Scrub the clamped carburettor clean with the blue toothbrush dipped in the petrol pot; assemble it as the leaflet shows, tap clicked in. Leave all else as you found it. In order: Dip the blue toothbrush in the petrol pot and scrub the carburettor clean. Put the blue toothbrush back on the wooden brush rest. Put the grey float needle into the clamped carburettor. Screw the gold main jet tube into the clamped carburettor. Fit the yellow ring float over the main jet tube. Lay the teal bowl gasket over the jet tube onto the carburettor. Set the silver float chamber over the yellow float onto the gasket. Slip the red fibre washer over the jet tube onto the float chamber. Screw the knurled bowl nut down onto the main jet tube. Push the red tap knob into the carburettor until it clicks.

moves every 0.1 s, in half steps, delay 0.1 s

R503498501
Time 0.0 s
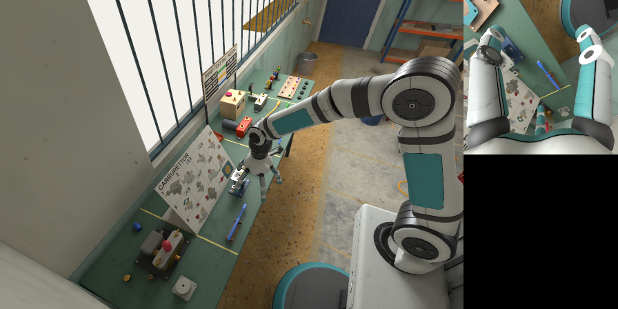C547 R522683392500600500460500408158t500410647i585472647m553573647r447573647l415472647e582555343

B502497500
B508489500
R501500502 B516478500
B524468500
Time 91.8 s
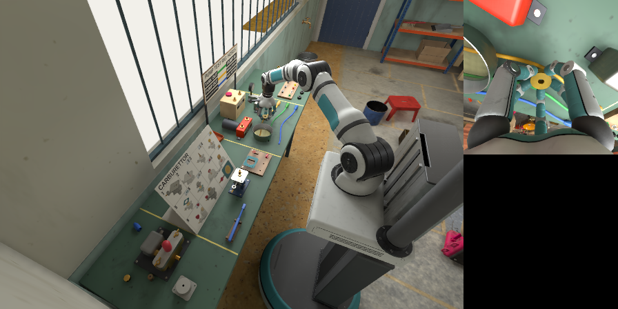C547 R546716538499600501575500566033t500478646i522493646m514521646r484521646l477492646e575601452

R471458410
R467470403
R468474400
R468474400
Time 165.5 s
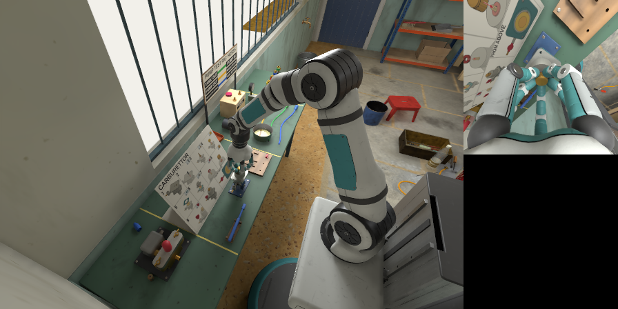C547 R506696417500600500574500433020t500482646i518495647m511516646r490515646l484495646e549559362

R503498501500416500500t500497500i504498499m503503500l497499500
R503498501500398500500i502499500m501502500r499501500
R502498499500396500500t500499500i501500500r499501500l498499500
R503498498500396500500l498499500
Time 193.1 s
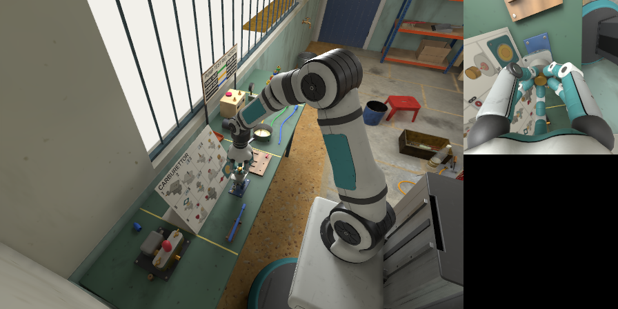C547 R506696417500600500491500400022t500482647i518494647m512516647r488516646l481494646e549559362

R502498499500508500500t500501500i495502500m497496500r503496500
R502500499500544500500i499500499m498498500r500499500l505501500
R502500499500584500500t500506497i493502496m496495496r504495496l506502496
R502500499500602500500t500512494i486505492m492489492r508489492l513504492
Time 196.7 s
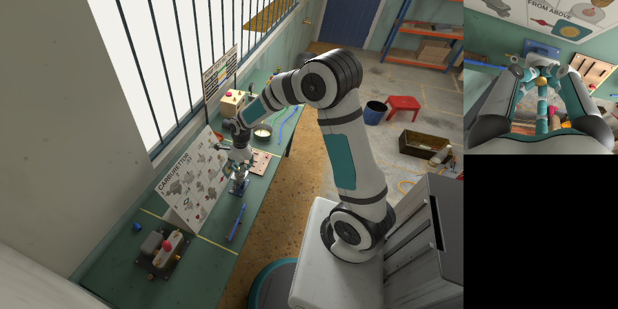C547 R506696418500600500589500546022t500482647i517493646m514513646r491517646l482494646e549559363

Rt500491499i507499500m502506500r495503500l494498500
Rt500493499i503500500m500503500
Rt500499500l500500501
Rt500503501m499501501r499500501
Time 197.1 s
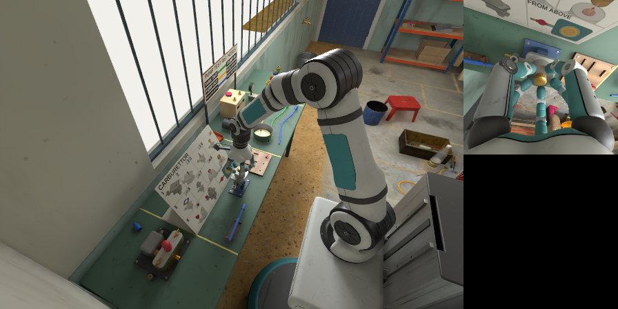C547 R506696418500600500589500546037t500471646i524492646m515520646r486521646l476492646e549559363

Rm500501501
hold
hold
Ri499500500
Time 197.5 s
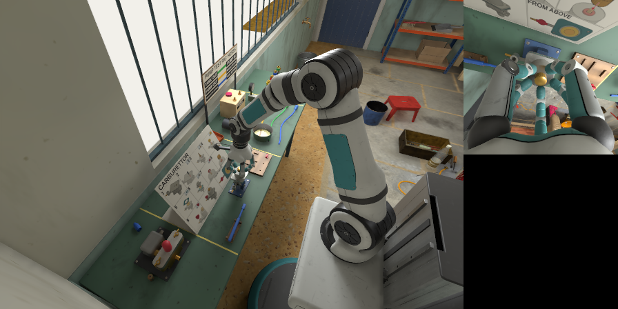C547 R506696418500600500589500546035t500475647i524492646m515521647r485520647l476492647e549559363

hold
hold
hold
hold
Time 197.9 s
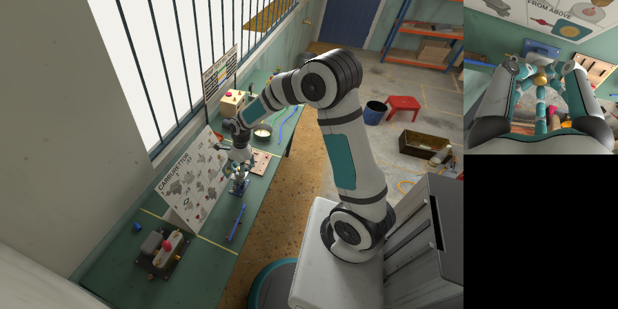C547 R506696418500600500589500546035t500475647i524492646m515521647r485520647l476492647e549559363

hold
hold
hold
Rm501501500
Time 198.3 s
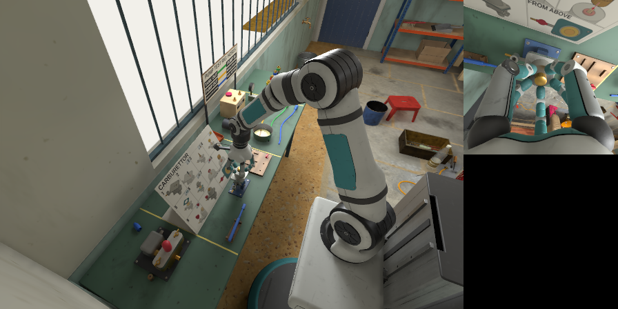C547 R506696418500600500589500546035t500475647i524492646m515521647r485520647l476492647e549559363

hold
hold
hold
Rm499499500
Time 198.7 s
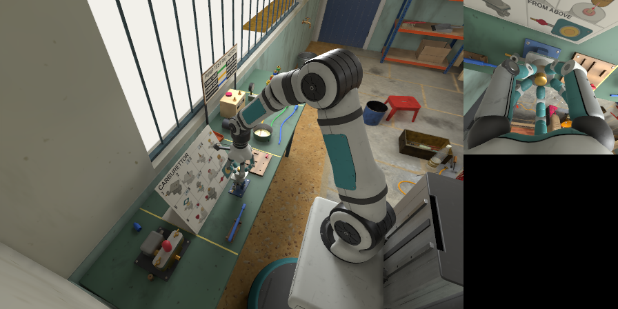C547 R506696418500600500589500546035t500475647i524492646m516522647r485520647l476492647e549559363

hold
Rr500501500
hold
hold
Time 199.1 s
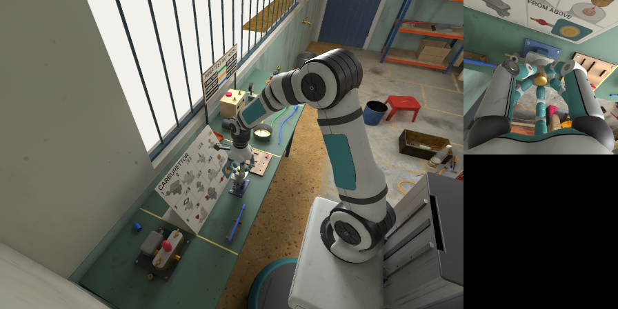C547 R506696418500600500589500546035t500475647i524492646m515521647r485520647l476492647e549559363

hold
Rm499499500
hold
Rm499498499
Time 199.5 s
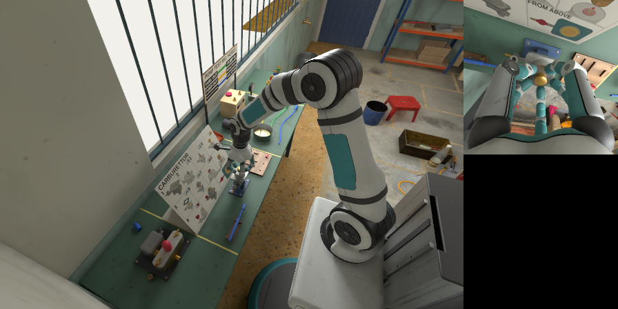C547 R506696418500600500589500546035t500475647i524492646m515521647r485521646l476492647e549559363

Rm499498499
hold
hold
Rm499498499
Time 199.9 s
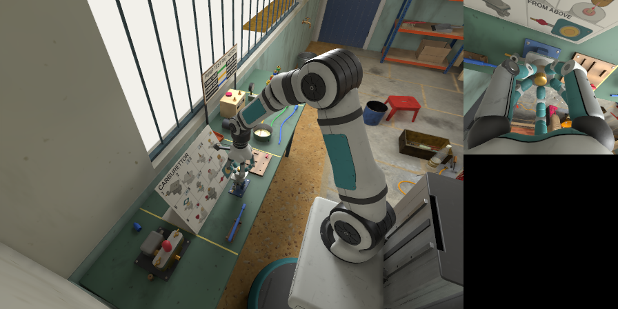C547 R506696418500600500589500546035t500475647i524492646m515521647r485521646l476492646e549559363

Rr499501501
hold
hold
R502476499500498500500t500499500i501500501l499499501
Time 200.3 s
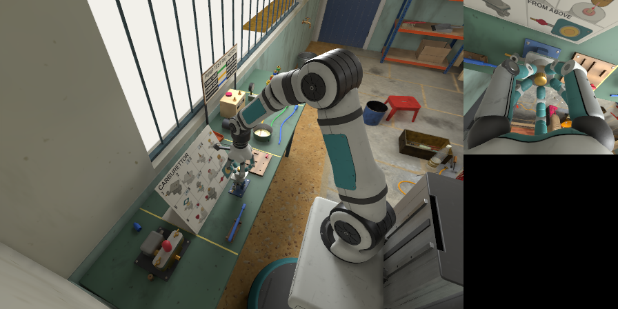C547 R506696418500600500589500546035t500475647i524492646m515521647r485521647l476492647e549559363

R505454501500494500500i501500500r498502500l498499500
R518448517500482500500m501501500r499500500l499500500
R535458535500472500500r500500499
R550488556500470500500r501499500
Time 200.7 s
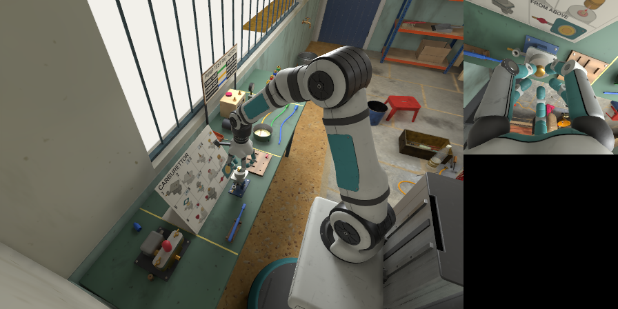C547 R508688420500600500584500554036t500474647i524492646m515520646r484522647l475492647e554556360

R560518569500474500500
R565536573500476500500
R564540571500474500500
R564540571502474499500
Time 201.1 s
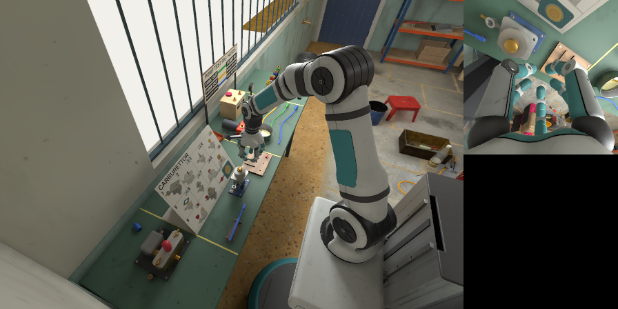C547 R521692435500600499571501570036t500474647i524492646m515521646r485521647l475492647e556562370

R564540571502476499500
R565540568500476500500
R565540568501474502500
R562538568503476501500
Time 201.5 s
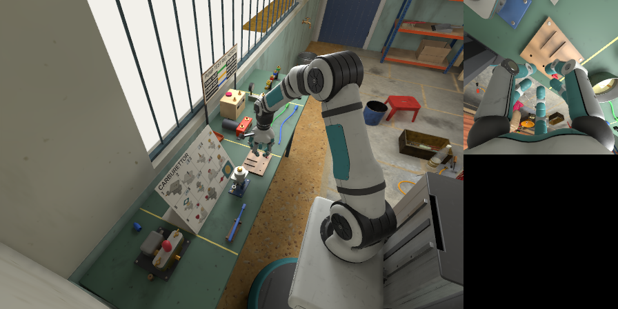C547 R535701451500600499556501583036t500474647i524492646m515521646r485521647l475492647e560570383

R557536564502478499500
R545528548502482499500
R530518531502488499500
R515506514502494499500
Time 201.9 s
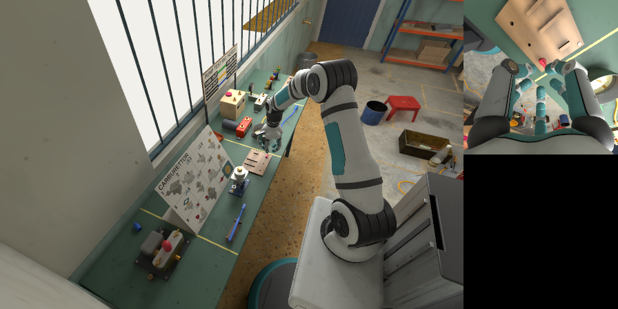C547 R546709464500600499543501590036t500474647i524492646m515521646r485521647l475492647e564578391

hold
hold
hold
hold
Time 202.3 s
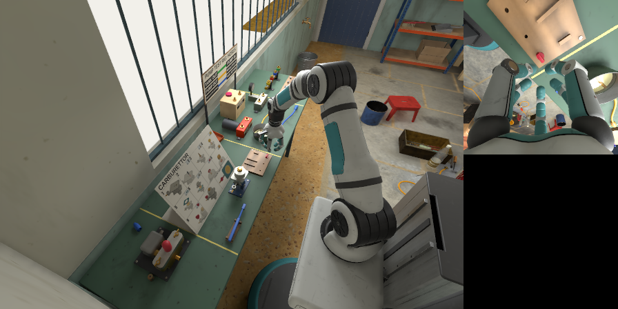C547 R547710465500600500542500591036t500474647i524492646m515521646r485521647l475492647e564578392

hold
hold
R501498495
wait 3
R489514493
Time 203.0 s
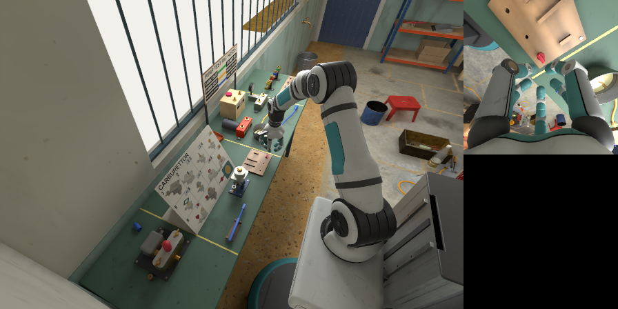C547 R547710465500600500542500591036t500474647i524492646m515521646r485521647l475492647e564578391

R478530487
R480540486501502502500
R487540489
R493538492
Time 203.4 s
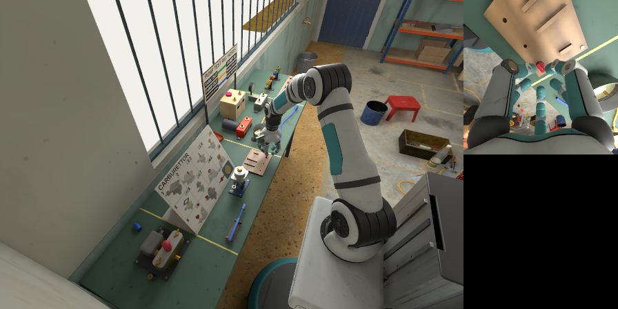C547 R543717463500600500543500590036t500474647i524492646m515521646r485521647l475492647e561582394

R498530497
R501516497
hold
hold
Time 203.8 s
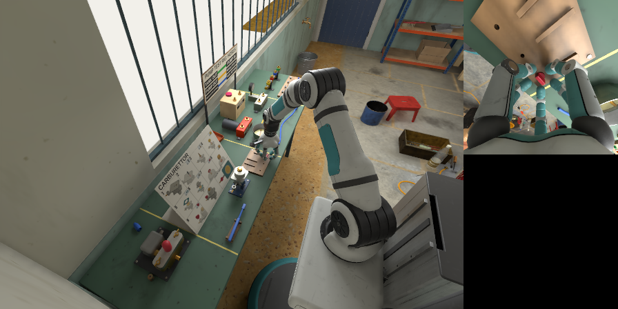C547 R543722462499600500543500590036t500474647i524492646m515521646r485521647l475492647e561585395

Rt500502500i499500500m499499500r501498500l502500500
Rt500505500i496501500m497496500r503496500l505501500
Rt500505500r503495500
Rt500505500i496501500m497496500r503495500l505502500
Rt500505500i496502500m497496500r504495500l505502500
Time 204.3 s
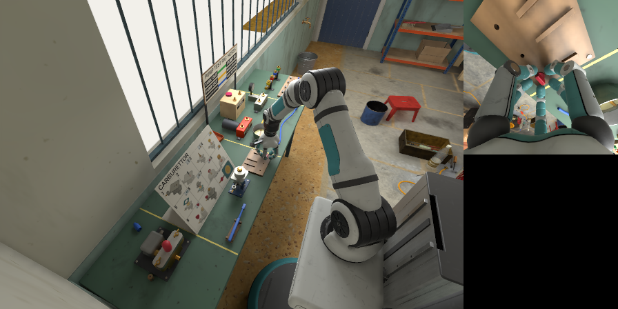C547 R543722462499600500543500590027t500479647i521493646m513518647r487517647l479493647e561585395

Rt500505500i496502500m497496500r504495500l505502500
Rt500505500i495502500m497496500r504495500l506502500
Rt500500499i495501500m498498500r501499499l506502500
Rt500500499i495501500m500500499l506502499
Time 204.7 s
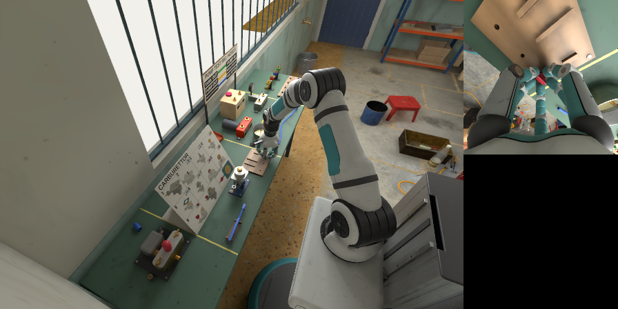C547 R543722462499600500543500590019t500482648i517495647m511515647r490514648l485495647e561585395

Ri495501500m500500499l506502499
Ri495502500l506502499
Ri495502500l501500500
Ri494502500
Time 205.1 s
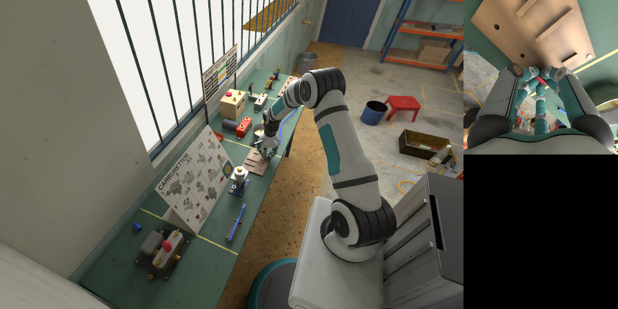C547 R543722462500600500543500590021t500482647i512496647m512515647r490514647l489497647e561585395

Rt500502499i498501499m498499499r502498499l503501498
Rt500508496i490503493m493491494r507491494l513504492
Rt500513493i484505488m489486490r511485489l520506487
Ri483505488m489486490
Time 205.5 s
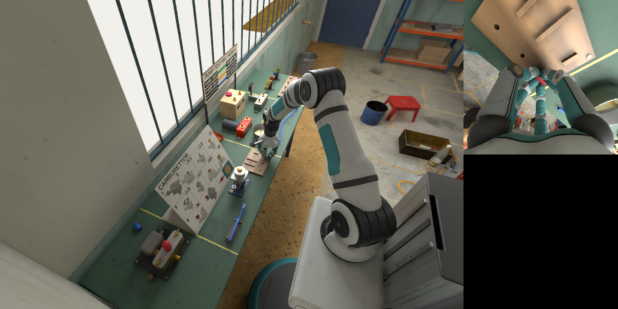C547 R543722462500600500543500590017t500483646i509497647m511514646r490512646l490497647e561585395

R502498499m490489492
Rm491491493r510488491l519505488
Rt500511494i483504488m490490492r511488490l520505487
Rt500513493i481504486m488488491r513486489l522505485
R502494499t500515491i477505483m486486488r515483486l526506482
R500476496
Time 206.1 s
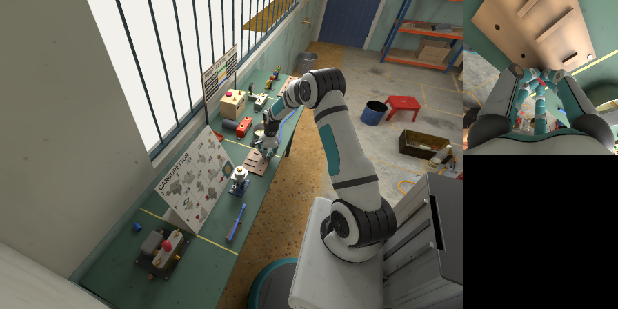C547 R543722462499600500543500590014t500485646i509498646m510511645r491511645l490498646e561585395

R494456490l525506482
R479442468t500512493i480503487m488489491r512487489l522504486
R464436447t500509495i483502490m490492494r510490492l519503489
R454436435
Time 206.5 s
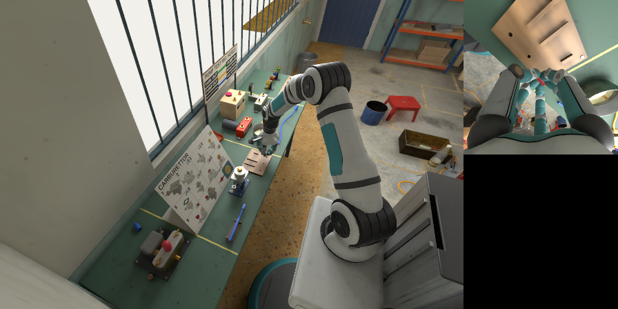C547 R538711456499600500543500590014t500485645i509498646m510511645r491511645l491498647e560575388

R453440430t500511493i481502487m488490491r512488490l522504485
R453442430t500511494i481502488m488491492r511488491l521503486
R450442429t500512493i479503486m487489490r513487489l523504484
R450442429t500514492i477503484m486488489r514485487l524504483
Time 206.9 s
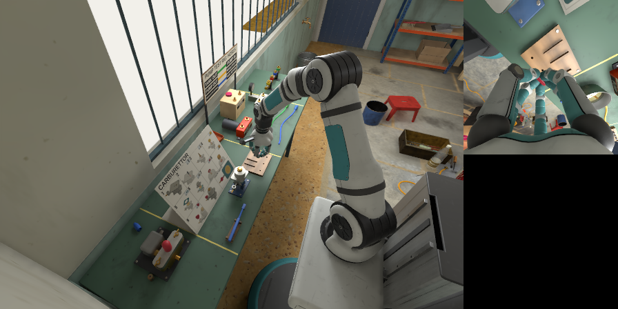C547 R527698441500600501543499590014t500485645i509498646m510511645r491511646l491498647e557564374

R449444428i476503483m485487488r515484486l525504482
R448450426498498501500
R448456426
R446464423
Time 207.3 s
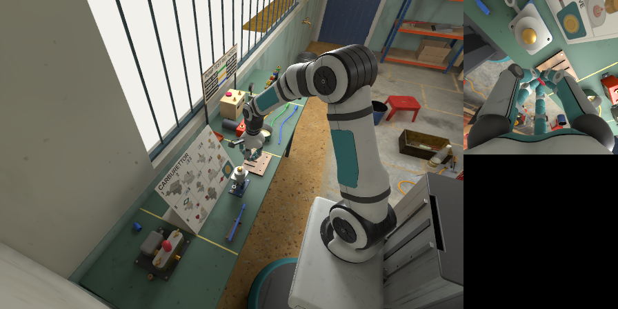C547 R515687425499600501542500591013t500485645i509498646m510511645r491511646l491498647e556556361

R444476419
R443496420t500513493i478502485m486490490r514487488l524503483
R446516425t500511494i480501487m487492492r512488490l522502485
R461546444t500513493i478501485m486490490r514487488l524503483
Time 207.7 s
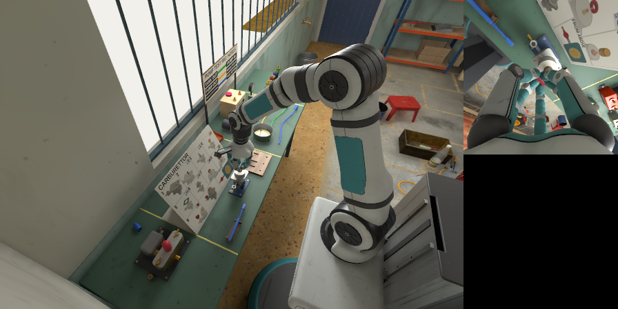C547 R503686408500600501542500591014t500485646i509498646m510511645r491511646l491498647e553554353

R477568465500498500500t500511493i479501486m487492492r512488490l522502485
R490564483t500513492i477501484m486490490r514487488l524502483
R499546494t499515491i475502482m485488488r515485486l526503481
R504522500t499512493i478501485m486491491r513488489l523502484
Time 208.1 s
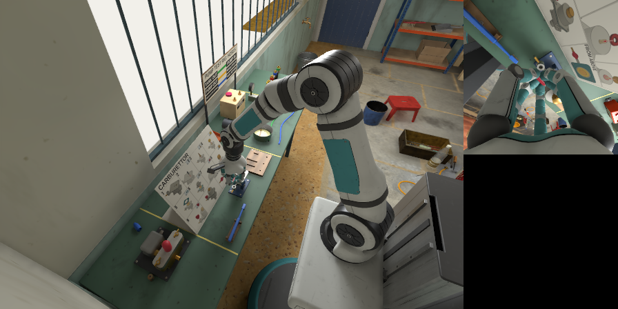C547 R499699403500600501541499591014t500485646i509498646m510511645r491510645l491497647e546558357

Rt500510495i482499489m489495494r511491492l520501487
hold
Rl521501487
Rm488495494l522501486
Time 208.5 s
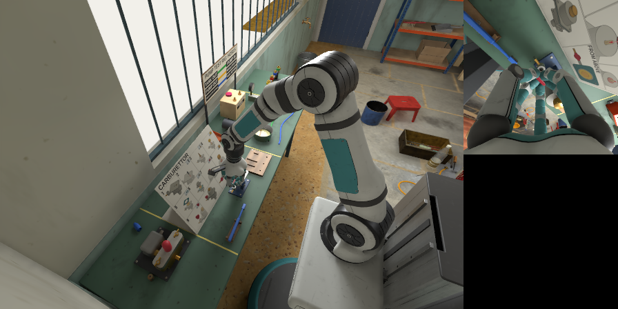C547 R499700403500600500541500591014t500484646i509497646m510511645r491511646l491497647e545559358

hold
R501500502
R502500503
hold
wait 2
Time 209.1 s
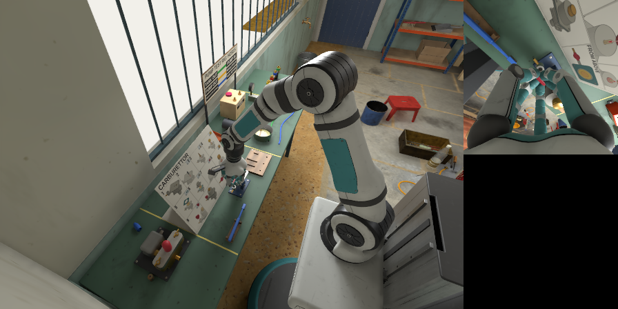C547 R499700404500600500541500591014t500484646i509497646m510511645r491511646l491497647e545559358

R502506496t499513492i478500485m486493492r514489490l525502483
R502514496498500501500t499514492l525502482
R503516498t499514492i477500485l526502482
R503512501t499513492r514488489
R502512499t499513492
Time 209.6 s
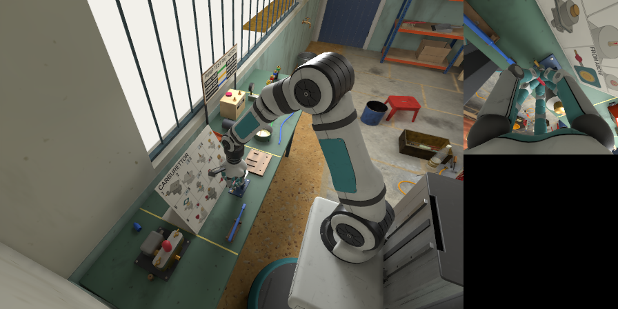C547 R500703403499600500541501591014t500484646i509497646m510511645r491511646l491497647e544560359

R502512499t499513492
R502512499
R503514501t499514491i476500483m485492491r515488488l527502480
R503516501t499513492i477499484m486493492r515489489l526502481
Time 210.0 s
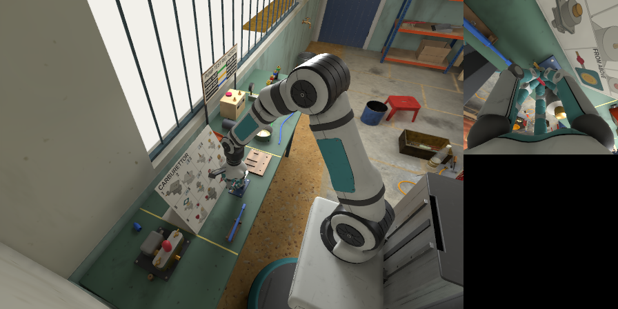C547 R499706403499600500541501591014t500484646i509497646m509511645r491510646l491497647e542562361

R504518500t499515491i476500483m485492491r515488488l527502481
R504522500t500516490i477508482m486483485r515482484l525508481
R504528500t500518489i474508480m485481483r516480482l528509478
Rt500519488i473509479m484480482r517479481l529509477
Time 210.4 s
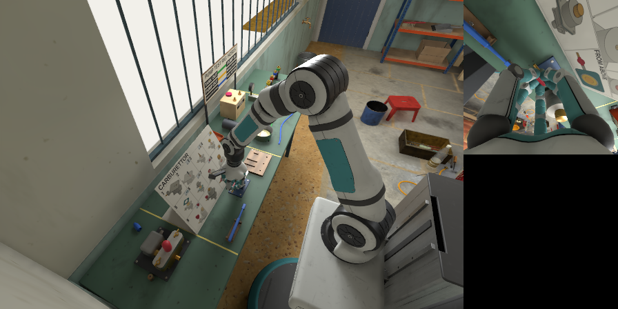C547 R499706403499600500541500591013t500485645i509497645m509510644r491510645l491497646e542562361

Rm484481483
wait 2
R505520501
R505512501
R505502501
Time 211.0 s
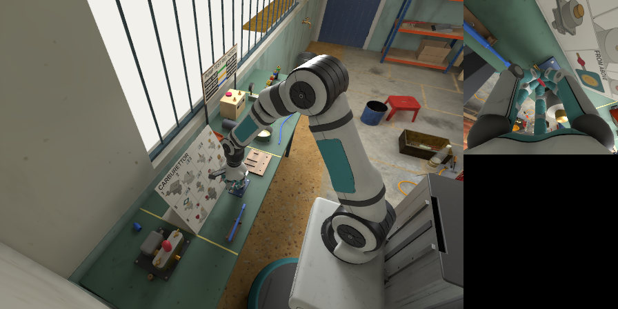C547 R499706403499600500541501591012t500485645i509498645m509510644r491510645l491498646e542562361

R505496501
R505494501
R504492502
hold
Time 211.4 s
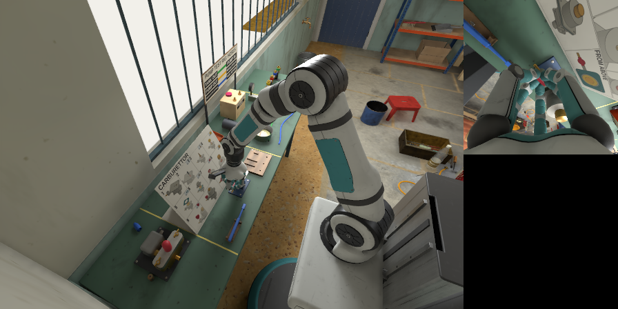C547 R499706403499600499541501591012t500485645i509498646m510510644r491509645l491498646e543562361

hold
R504494502
R504498502t500514492i478506485m487486488r513485487l522507484
Rt500505497i492502495m495495496r505494496l508502495
Rt500499500i501500500m501500500r500501500l499500500
hold
Ri501500500m500501500r500501500l499500500
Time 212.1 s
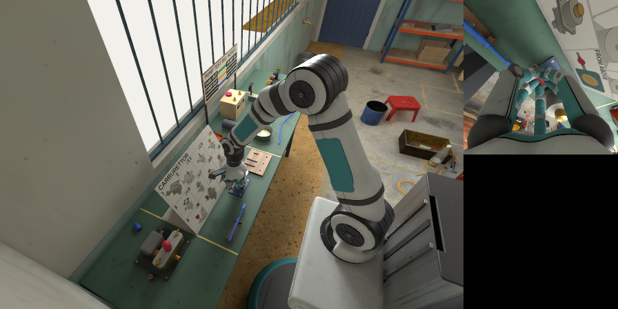C547 R499706403499600500541501591017t500482646i512497646m512511645r489511646l489497647e543561361

Rt500500499
Rt500498499i502500499m501502499r499502499l498500499
Rt500497499i503499499m501503499r498504499l497499499
Rt500497500l497499500
Rt500499500r499502500
Rt500501500
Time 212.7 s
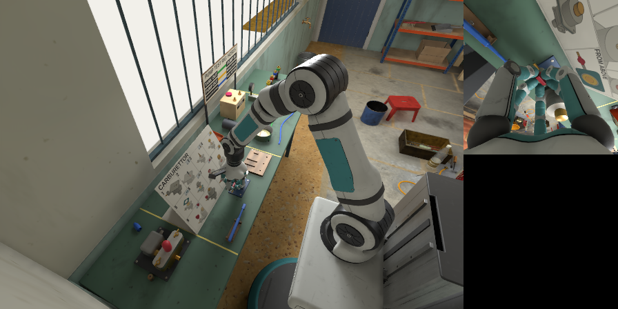C547 R499706403499600500541501591022t500479645i514496645m513514644r488513644l486496646e543561361

Rt500502500
Rt500502500r499501501
hold
Rr499502502
R502496499t500499500i502499501m500501501r499503502l498500500
R502480499t500494501i509497501m503505502r496508502l491497500
R503460501t500490501i513495501m505509502r494512502l486495500
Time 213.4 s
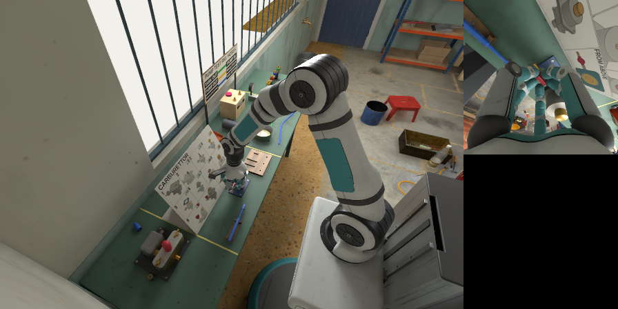C547 R499705403500600500541501591023t500481645i515495646m513514645r487515646l485496646e543561360

R507438503t500488501i514495501m507512502r493511501l485495501
R511424510t500488500i514495500m507512501r494510500l486495500
R522420524t500488500i513496500m507511500r494509499l487496500
R532424537t500489500i512496500m507510500r494509500l488496500
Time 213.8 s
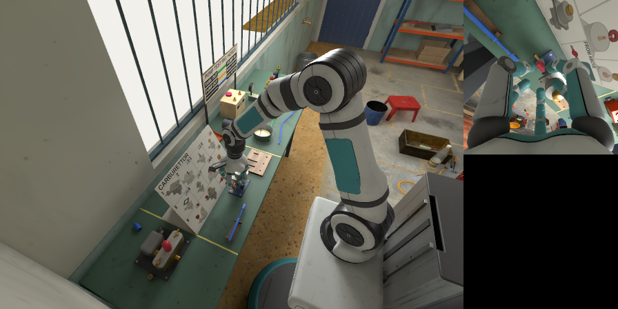C547 R501692405499600500541500591051t500466646i531490646m520527647r480527647l469490647e551554354

R539434544m504507500
R539446544m502504500
R531460535
R522474524
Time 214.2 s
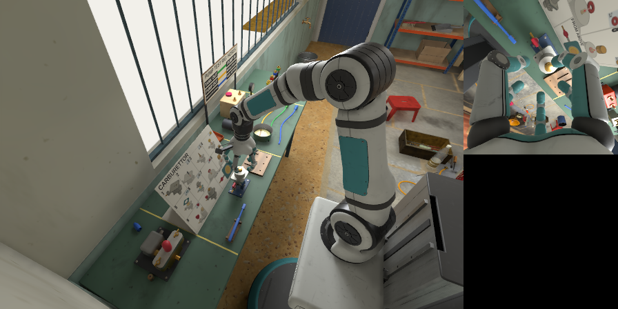C547 R508678414499600500541501591069t500457646i541487647m525535646r475534647l459487647e558552352

R513486513
hold
hold
hold
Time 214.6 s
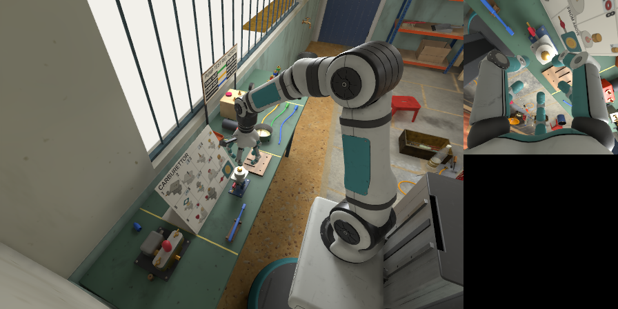C547 R510676417499600500541501591070t500457646i541487647m525535646r475535647l459487647e559551352

hold
hold
R503500498
hold
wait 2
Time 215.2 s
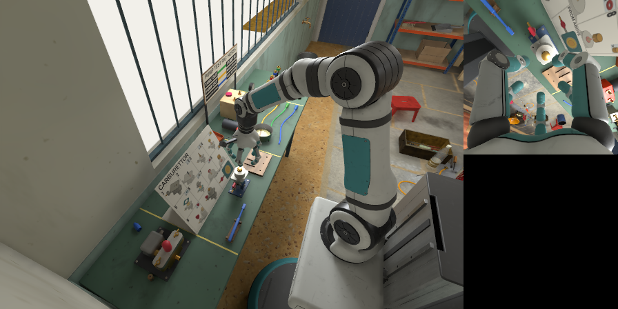C547 R511676417499600500541501591070t500457646i541487647m525535646r475535647l459487647e559551352

hold
hold
hold
hold
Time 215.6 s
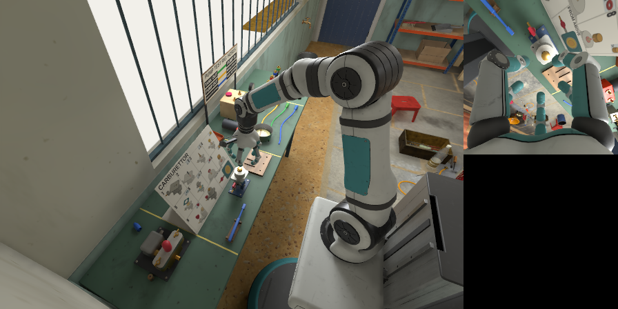C547 R511676417499600500541501591070t500457646i541487647m525535646r475535647l459487647e559551351

hold
hold
hold
hold
